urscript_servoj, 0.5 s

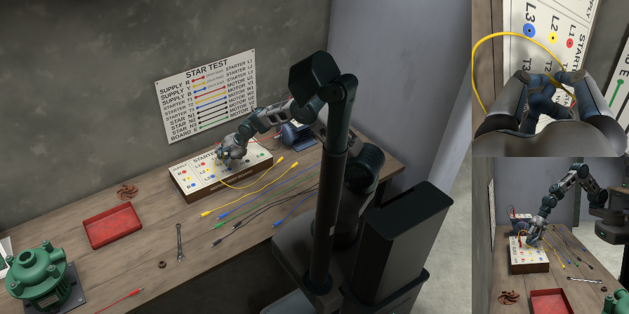R joints 66 -94 43 91 2 15 58, 638 100 852, 48 21 -85, 77 -56 29, 0, tips 0 -17 158, 23 0 161, 0 -23 98, 2 0 145. Torso joints 570. Base. Camera -532 624 2006, 67 -32 -67, -49 -87 -7
servoj([1.1570, -1.6359, 0.7488, 1.5933, 0.0355, 0.2548, 1.0202])
rq_move(255)
set_thumb([0.000, -0.017, 0.158])
set_index([0.023, 0.000, 0.161])
set_middle([0.000, -0.023, 0.098])
set_ring([0.002, 0.000, 0.145])
set_torso([0.570])
set_base([0.000, 0.000, 0.0000])

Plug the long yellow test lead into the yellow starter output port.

servoj([1.1583, -1.6233, 0.7598, 1.5892, 0.0141, 0.2454, 0.9918])
set_thumb([0.000, -0.017, 0.157])
set_index([0.006, 0.000, 0.153])
set_middle([0.000, -0.024, 0.098])
set_ring([0.009, 0.000, 0.140])
set_base([0.000, 0.000, -0.0001])
